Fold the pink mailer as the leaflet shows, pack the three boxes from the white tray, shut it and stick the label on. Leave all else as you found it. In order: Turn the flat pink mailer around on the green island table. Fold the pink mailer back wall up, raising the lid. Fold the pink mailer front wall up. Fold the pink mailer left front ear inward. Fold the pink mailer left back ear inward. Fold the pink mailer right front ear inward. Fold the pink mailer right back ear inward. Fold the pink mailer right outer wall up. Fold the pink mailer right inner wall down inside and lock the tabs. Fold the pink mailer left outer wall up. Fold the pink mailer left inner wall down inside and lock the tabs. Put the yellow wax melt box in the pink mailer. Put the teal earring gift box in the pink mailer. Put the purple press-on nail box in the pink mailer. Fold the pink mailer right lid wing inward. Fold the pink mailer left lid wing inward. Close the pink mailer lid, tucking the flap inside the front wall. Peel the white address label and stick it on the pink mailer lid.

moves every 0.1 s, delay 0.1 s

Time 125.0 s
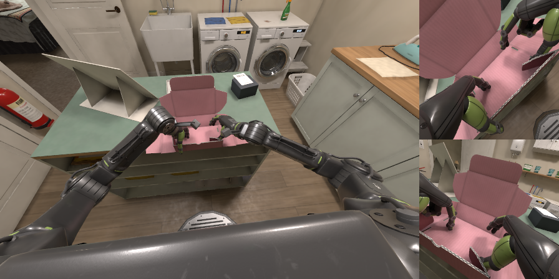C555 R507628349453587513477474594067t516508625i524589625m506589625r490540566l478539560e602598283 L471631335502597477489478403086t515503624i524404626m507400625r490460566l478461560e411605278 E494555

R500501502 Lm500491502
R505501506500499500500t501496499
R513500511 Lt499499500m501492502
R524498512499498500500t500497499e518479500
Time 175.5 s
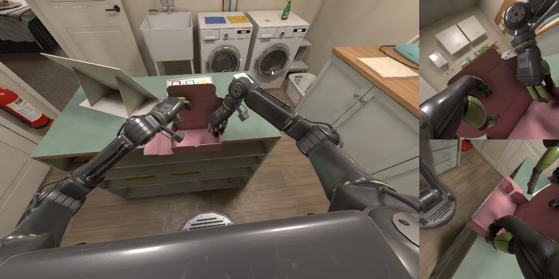C555 R517627347528596504405528487005t518557621i523577625m506576624r490543556l478542551e581587305 L475603353521585549467553422045t515484624i523423625m506423625r491460566l479461559e398602267 E494555

L498500492498500501500
L497500480498500501500
L494501473497501502500m500499500
L490502470495501502500
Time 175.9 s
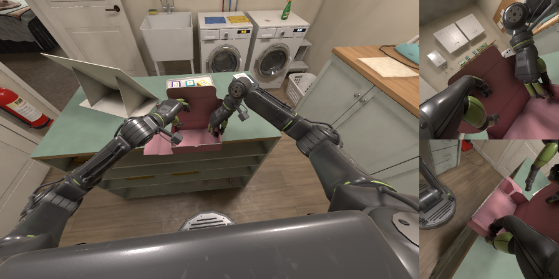C555 R517627347528596504405528487005t518557621i523577625m506576624r490543556l478542551e581587305 L473604346520587546465550421046t515484624i523423625m506423625r491460566l479461559e395601264 E494555

L481503471492503504500
L473505472490505505500
L467505475488506506500m500501500
L466506477488506506500
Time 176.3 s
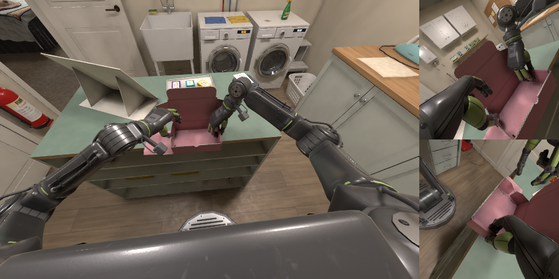C555 R517627347528596504405528487005t518557621i523577625m506576624r490543556l478542551e581587305 L462607333516593532457536417046t515484624i523423625m506422625r491460566l479461559e383592257 E494555

L473504482490505504500
L483502488493503503500
L492500495
L498500498
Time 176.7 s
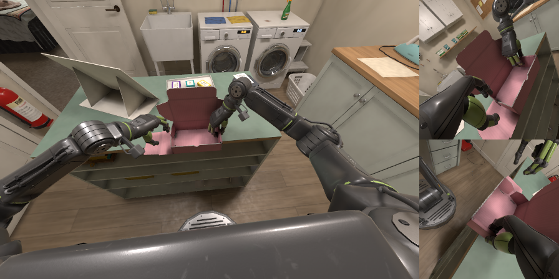C555 R517627347528596504405528487005t518557622i523577625m506576624r490543556l478542551e581587305 L454608328512597522452525416046t515484624i523423625m506423625r491460566l479461559e377584251 E494555

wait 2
Rt502521488i500489498m500488497
R500500500t501507497i500496500m500496500
Rt500499500i500501500m500501500
Rt499497500i500504500m500503500
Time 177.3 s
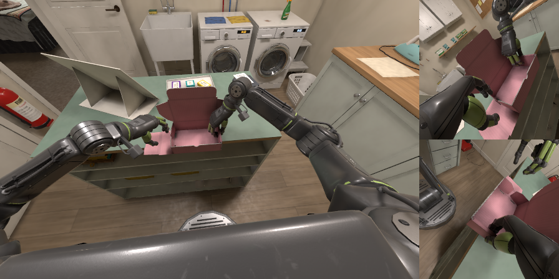C555 R517627347528596504405528487007t518555622i523577625m506576624r490543556l478542551e581587305 L453608328512597522452525416046t515484624i523423625m506423625r491460566l479461559e376584251 E494555

R501500499500500499500t499496499i500505500m500505500
R500499499t497464501i500518500m500518501r500498504l500498504
R499496499t498464501i500514500m500519501r500499504l500499503
R497492499t499469502i501507500m500510501r500498507l501498506
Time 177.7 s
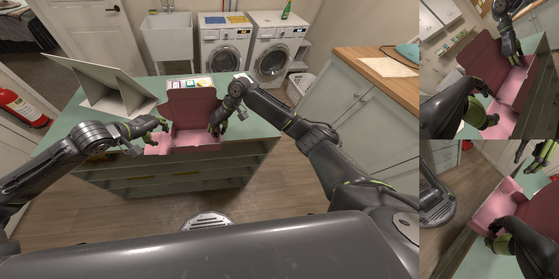C555 R517627347529596503405529487048t516530624i523593626m506592625r490541559l478540554e581587306 L453608328512597522452525416046t515484624i523423625m506423625r491460566l479461559e376584251 E494555

R494485498t499485501i501496500m500498500l501500503
R493479498i501492500m500491500r500500504l500500503
R493476498500501501500i500490500m500490500r500500502l500500502
R493476498500502502500t500499500i500490500m500490500r500500502
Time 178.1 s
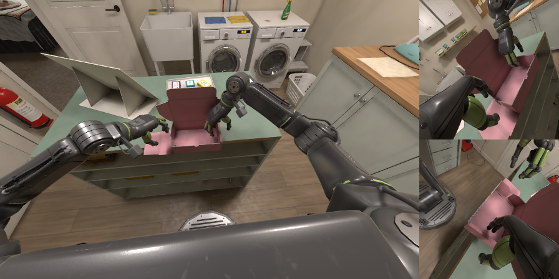C555 R514621347529596503405529487058t515515625i524588626m506589625r490541563l478540557e579584308 L453608328512597522452525416046t515484624i523423625m506423625r491460566l479461559e376584251 E494555

R491482498500505503500m501492500r500500502
R489489498500508505500r500500502l501500501
R488495498501511507500m500498500
R487499497501513508500
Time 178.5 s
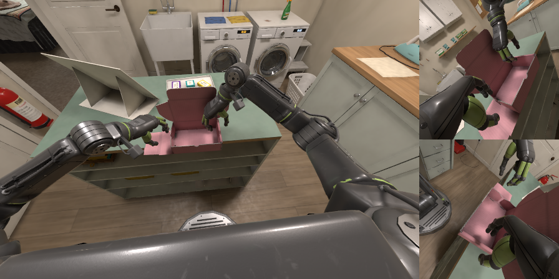C555 R509614346523597501403523496050t515514625i524579626m507580625r490541566l479540559e578584308 L453608328512597522452525416046t515484624i523423625m506423625r491460566l479461559e376584251 E494555

R487501497501513509500
R486502497501513509500
R486502497501513508500
R487503497501512508500
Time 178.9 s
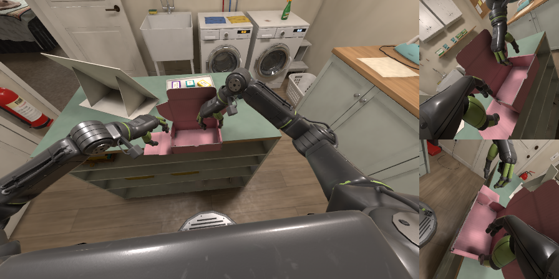C555 R502615346511599499402511516050t515514625i524579626m506580625r490541566l479540559e579589305 L453608328512597522452525416046t515484624i523423625m506423625r491460566l479461559e376584251 E494555

R489508498501510507500
R492516498500508505500
R496524498500504503500
R499529499
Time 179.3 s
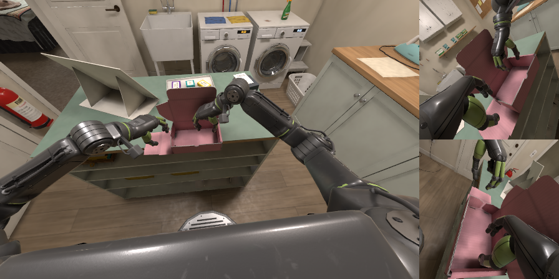C555 R497621345502600499404502529050t515514625i524579626m506580625r490541566l479540559e579595301 L453608328512597522452525416046t515484624i523423625m506423625r491460566l479461559e376584251 E494555

R501530499
R501527498
R501522499
R500516499
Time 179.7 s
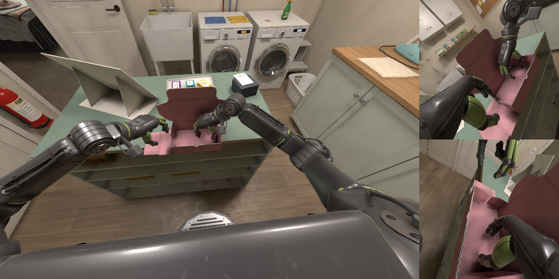C555 R497634345502600499404502529050t515514625i524579626m506579625r490541566l479540559e579600297 L453608328512597522452525416046t515484624i523423625m506423625r491460566l479461559e376584251 E494555

R501512499
R502514499500501499500
Ri500502500
R503515499499500499500i500503500m501502500
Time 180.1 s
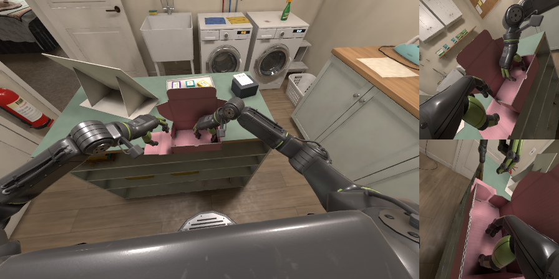C555 R497634346501600501405501530049t515513624i524577625m506578625r490541566l479540559e578600298 L453608328512597522452525416046t515484624i523423625m506423625r491460566l479461559e376584252 E494555

hold
Rt500502500i499504501m501503501
R503514498t500502500i499504501 L500500501
Ri499505501m500503501 L494504500500501498500
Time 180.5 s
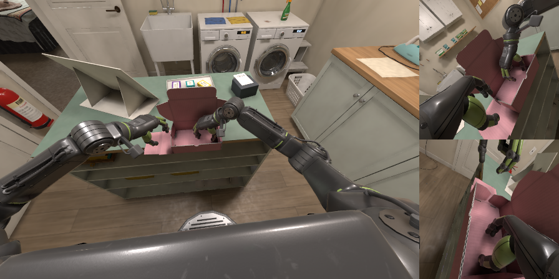C555 R497634346501600500404501530050t515513624i524577625m507578625r490541566l479540559e578600298 L453608328512597522452525416046t515484624i523423625m506423625r491460566l479461559e376584252 E494555

Rt500503500m500503501 L486510498499502496500
Rm500503501 L475517494499502494500
Ri499505500 L467523491500503492500
L466525485504503492500
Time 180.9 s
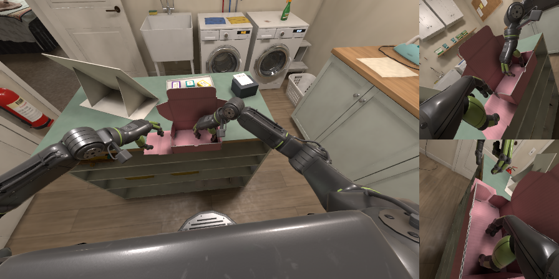C555 R497634346500600500404500529050t515514624i524578625m506579625r490541566l479540559e578600298 L444615326522596520451529418046t515484624i523423625m506423625r491460566l479461559e370576240 E494555

Ri499506500 L471524481507503493500
Ri499506501 L481518483508502495500
Ri500506501 L489511488507501498500
L495508489506501499500
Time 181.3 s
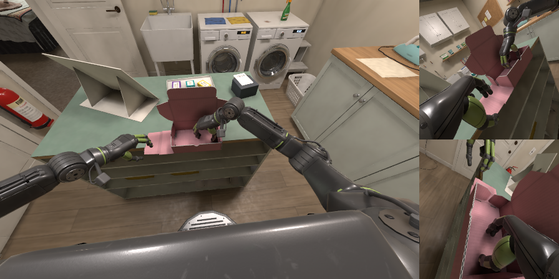C555 R497634346501600501404500530050t515514624i523579625m506579625r490541566l479540559e579600298 L434624318529591531451542423046t515484624i523423625m506423625r491460566l479461559e367564229 E494555

Rt501503501m500503502 L496507489506502499500
L495508489506502498500
L493515486509503497500e501501489
L492523482513504496500e502508488
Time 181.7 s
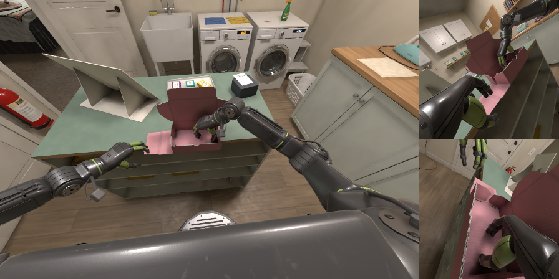C555 R497634346501600501404501530050t515514625i523580626m506579625r490541566l479540559e579600298 L432629313534585541450553431046t515484624i523423625m506423625r491460566l479461559e366561226 E494555

R502515499t501503500 L495530483514506494500e504520493
Rm500504501 L499534491512508492500
Ri501504501 L503536497510510491500
L505537499509511490500
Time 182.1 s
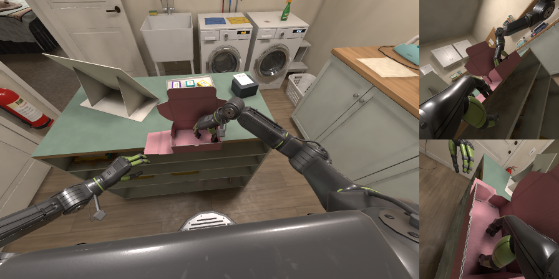C555 R497634346501600501404500530051t515514625i523580626m506579625r490541566l479540559e579600299 L431643309549571550451570449046t515484624i523423625m506423625r491460566l479461559e369574224 E494555

L507536503509510491500
Ri501504500 L508532507508509492500
L511524516506507494500
L513515526503505496500
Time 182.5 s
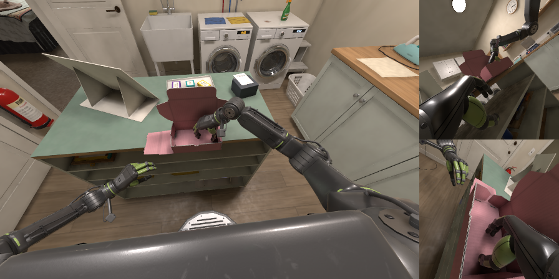C555 R497634346500600501405500530051t515514625i524580626m506580625r490541566l479540559e579600299 L436654312562560550454580462046t515484624i523423625m506423625r491460566l479461559e378593231 E494555

L512507527
Rt501504500 L509502522500500500500
L505500513
hold
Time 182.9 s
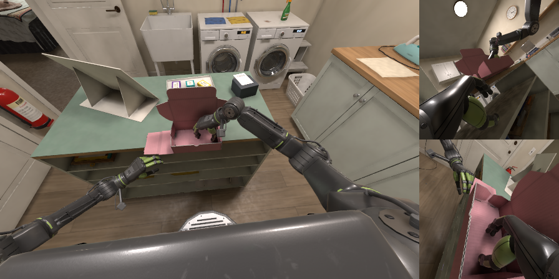C555 R497634346501600501404500530051t515514625i524580626m507580625r490541566l479540559e578600298 L440656320564558550454581464046t515484624i523423625m506423625r491460566l479461559e382599237 E494555

Ri500503500
hold
Rt500504499
Rm500502501
L500500502
L500501503
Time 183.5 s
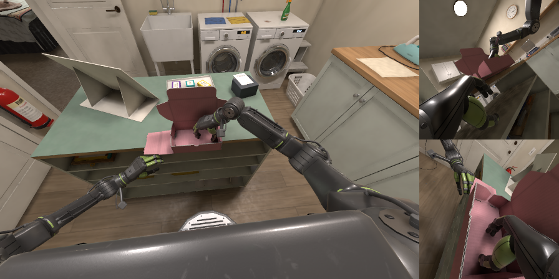C555 R497634346500600501404500530051t515513624i524580625m506580625r490541566l479540559e579600298 L439656321564558550454581464046t515484624i523423625m506423625r491460566l479461559e382599237 E494555

Rt500505500 L500501503
Rm499502501
Ri500502500
Rt500506501i500502501
L501498501
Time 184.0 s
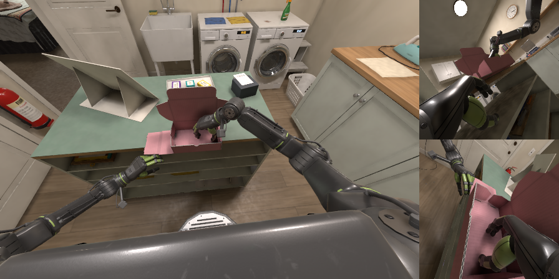C555 R497634346500600501404500530051t515513624i523580625m506580625r490541566l479540559e579600298 L439656321564558550454581464046t515484624i523423625m506423625r491460566l479461559e383599238 E494555

L501495501500499500500
Rm500502501 L502490501500497500500
Ri501502500 L503483501500496500500
L504477503500494500500
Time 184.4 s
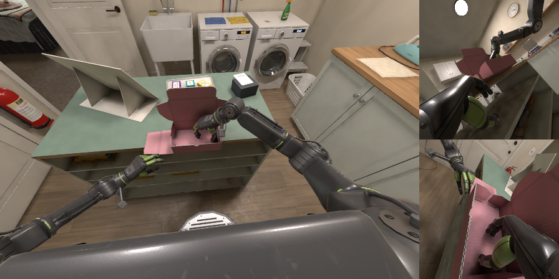C555 R497634346501600500405500530051t515514625i524580626m506580625r490541566l479540559e579600298 L440652321562558552456581462045t515484624i523423625m506423625r491460566l479461559e381597235 E494555

L506475504500493501500m500499500
Rm500501501 L508475506500493501500
Rt500506499 L512475508499492500500
Rm501501501 L514476509498491501500m499497500
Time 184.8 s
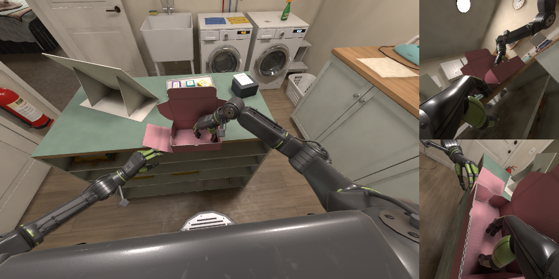C555 R497634347501600501405501530050t516515624i524580625m506580625r490541566l479540559e579600299 L444640323554559559460581456045t515484624i523423625m507424625r491460566l479461559e378593230 E494555

Ri501501500 L515476509498490502500
L516476508497489502500
Ri501500500m501501501 L517476507495489503500i501498500
Rt499504500 L517476507494489504500i501497500m500501500
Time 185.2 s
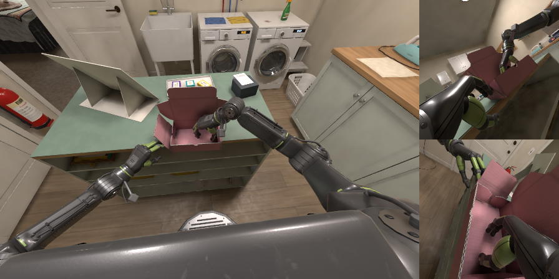C555 R497634347500600501405500530050t516516624i524580625m506580625r490541566l479540559e579600298 L449631326544564563464577447045t515484624i523425625m506422625r491460566l479461559e382598223 E494555

L518477508492490505500i501496500
Rt499503500i500500501 L518480509491491505500
Rt499503501i500499501 L517482511491495505500i501495500
Rt499503501 L519484512492499505500i502489502
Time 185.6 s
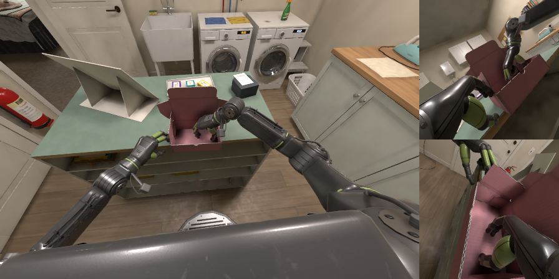C555 R497634347500600501405500530048t514515624i524577626m506579625r490541566l479540559e579600299 L456621330530575558465566433041t515484624i522432623m506423625r491460566l479461559e394610221 E494555

Rm501501501 L517489511493502504500i503485502
Ri500504500 L513494508495503502500i504483502
L508498504i504483502
Rt503505500i500504500m500502501 Li504487501
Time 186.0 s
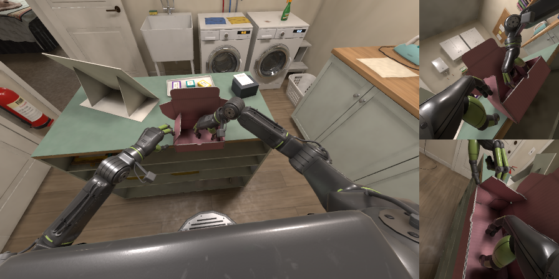C555 R497634346501600501405501530050t513514625i524579626m507578625r490541566l479540559e579600298 L459618332529579554462561430047t515484624i524420625m506423625r491460566l479461559e394611229 E494555

hold
Rt503505500i501502500 L502503502i502496500
Li502499500
Rt504505499m499503501 Li501500500
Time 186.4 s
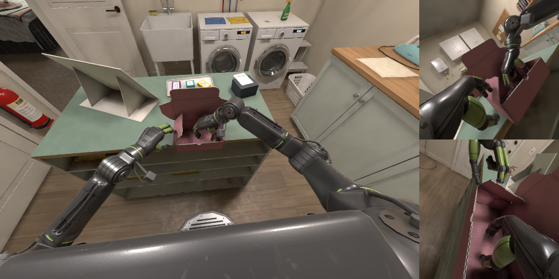C555 R497634347501600501404501530050t513514625i524580625m507579625r490541566l479540559e578600299 L459618332529579554462561430050t515484624i525416626m506423625r491460566l479461559e394611229 E494555

L502503502499501500500i501502500
L504503504499504501500i500503500
Rt505505500 L506503506498507502500i500504500e488489516
L508503509497512502500i500504500e480479526
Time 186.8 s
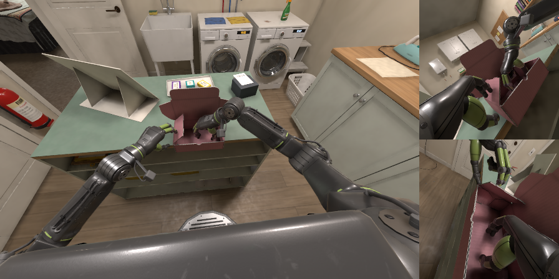C555 R497634347500600501404500529051t513514624i524580625m507579625r490541566l479540559e579600298 L461619333532580550456560433048t515484624i524420626m506423625r491460566l479461559e391609232 E494555

L509502511496515503500i500503500
Rm499503501 L508502512495516503500i500502500
Rt505506501i500501501 L507502511495517504500
Rt506506501 L504502511496517504500i500501500
